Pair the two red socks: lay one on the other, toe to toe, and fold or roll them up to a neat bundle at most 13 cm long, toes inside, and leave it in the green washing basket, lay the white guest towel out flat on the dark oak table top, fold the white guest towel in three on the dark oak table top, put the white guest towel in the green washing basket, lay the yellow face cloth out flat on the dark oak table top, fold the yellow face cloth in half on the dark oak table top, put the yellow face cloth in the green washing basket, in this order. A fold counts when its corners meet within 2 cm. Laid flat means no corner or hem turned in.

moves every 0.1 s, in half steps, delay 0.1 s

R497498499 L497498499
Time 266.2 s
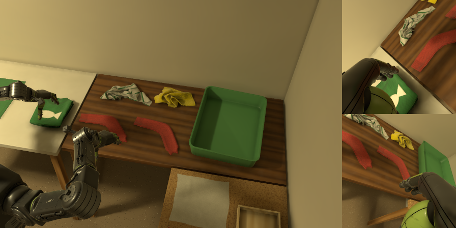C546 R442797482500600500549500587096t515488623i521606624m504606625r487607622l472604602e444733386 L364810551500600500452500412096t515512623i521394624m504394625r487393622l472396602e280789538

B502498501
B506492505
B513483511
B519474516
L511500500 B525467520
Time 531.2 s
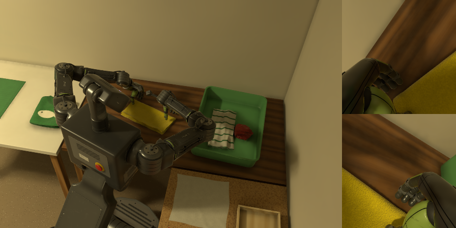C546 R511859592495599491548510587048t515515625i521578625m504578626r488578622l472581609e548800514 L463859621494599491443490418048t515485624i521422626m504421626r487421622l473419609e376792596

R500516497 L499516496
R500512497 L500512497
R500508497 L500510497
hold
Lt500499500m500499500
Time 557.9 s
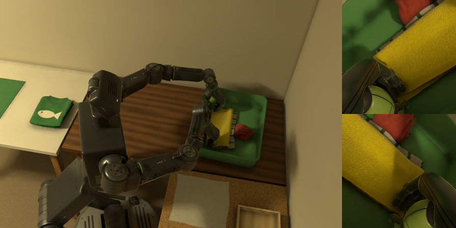C546 R559860548473596505594527481013t515533624i521561625m504561625r488561622l472563609e526801475 L571859606473596505406473519013t515467624i521439625m504439625r487438622l472437609e487795602

R496498498m500501500 L492496499
R496490498 L494488498
R498482496 L496480498
R500476496 L498476498
R500474496 L498476498
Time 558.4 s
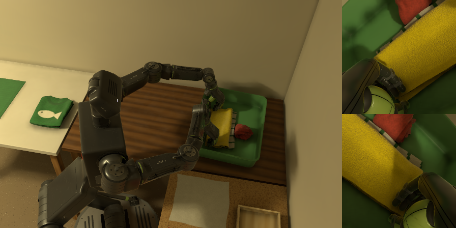C546 R559859548473596505594527481013t515533624i521561625m504561625r488561622l472563609e527801475 L570857606473596505406473519013t515467624i521439625m504439626r487438622l472437609e486794603

R498474498 L498476498m500500499
R498476498m500499500 L498478498
R498484498 L500486496
L498494496
hold
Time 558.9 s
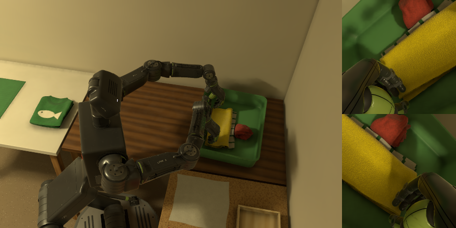C546 R559853548473596505594528481013t515533624i521561625m504561625r488561622l472563609e527798475 L570853606473596505406473519013t515467624i521439625m504439625r487438622l472437609e486792604

hold
R498468498 L498468498
R496440498e506454502 L498440498
R492428497500500498500e506440500 L494428498500500498500e493466508
R484428497498500494500t500494500i500506500m500506500r500506500l500506500 L484428499500500496500t500507500i500493500m500493500r500494500l500493500e479468517
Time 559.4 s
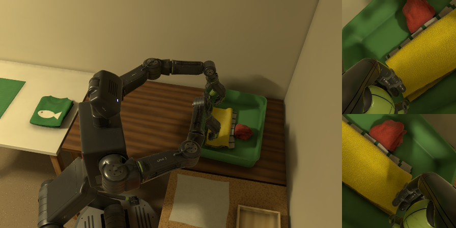C546 R559847548473596505594528481013t515533624i521561625m504560625r488561622l472563609e528794475 L570847606473596505406473519013t515467624i521439625m504439625r487438622l472437609e485789604

R472424500499500490500t500482500i500518500m500518500r500513500l500513501 L474426502499500492500t500519500i500481500m500481500r501486500l501485500e464470528
R464424504499500488500t500478500i500522500r500519500l500518501e496442506 L466426504497500488500t500522500i500478500r500480500l500482500
R458426505497500486500t500483500m500517500l500515500e491442511 L458424505497500486500m500484500l501486500
R458430505497500486500r500512500l501509499e487450517 L458426505497500486500r500490500
R474454502499500492500l500506499e491472509 L474452502499500490500l500495499
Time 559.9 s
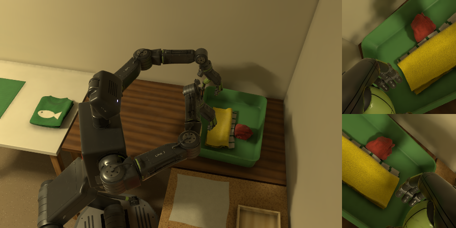C546 R551825549484599503597516481056t515511625i521583625m504581625r488580622l472582610e528779475 L562825608484599504403483519056t515489624i521417625m504418625r487418622l473417610e474781613

R490486497
R502496496500500500500 L502496496
R502500496
L498496498
hold
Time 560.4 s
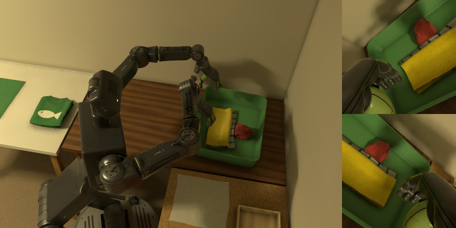C546 R549822550486599503597514481059t515509625i521584625m504584625r487585622l472587609e527775476 L560822608486599503403486519060t515491624i521416625m504416625r488415622l473414609e469779615

hold
hold
hold
hold
L500498498
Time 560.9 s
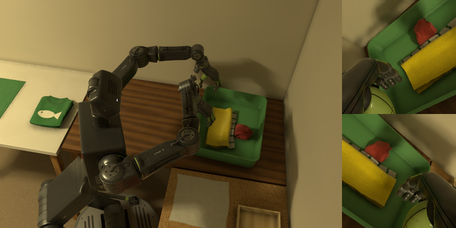C546 R549822550486599503597514481059t515509625i521584625m504584625r487585622l472587609e527775476 L560822608486599503403486519060t515491624i521416625m504416625r488415622l473414609e469779615

R500498498 L500498496
hold
hold
hold
hold
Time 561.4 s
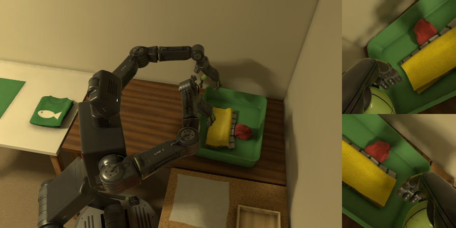C546 R549822550486599503597514481059t515509625i521584625m504584625r487585622l472587609e527775476 L560822608486599503403486519060t515491624i521416625m504416625r488415622l473414609e469779615

hold
hold
hold
hold
hold
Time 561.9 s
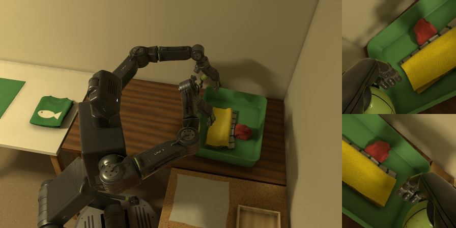C546 R549822550486599503597514481059t515509625i521584625m504584625r487585622l472587609e527775476 L560822608486599503403486519060t515491624i521416625m504416625r488415622l473414609e469779615

done
